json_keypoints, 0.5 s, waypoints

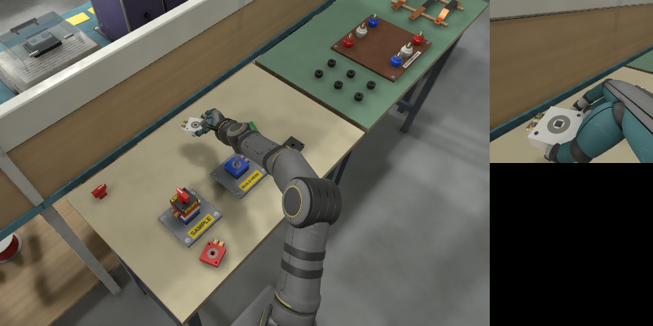R 616 -273 104, 65 40 -64, 52 -85 0, 31, tips 13 8 104, 11 66 105, 5 37 54. Base. Camera 22 169 950, 39 -42 -82, -72 -69 1
{"arm": {"points": [537.1, -320.8, 181.3, 602.1, -251.1, 104.1, 629.0, -294.9, 104.3], "thumb": [12.6, 7.7, 104.5], "index": [11.5, 66.3, 105.3], "middle": [5.4, 36.9, 54.1]}, "base": [0.0, 0.0, 0.000]}

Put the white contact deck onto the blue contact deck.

{"arm": {"points": [499.8, -264.3, 246.4, 593.2, -254.0, 169.5, 590.3, -290.5, 169.8], "thumb": [13.8, 28.2, 101.6], "index": [14.1, 46.4, 101.5], "middle": [5.4, 38.0, 52.3]}, "base": [0.0, 0.3, 0.000]}
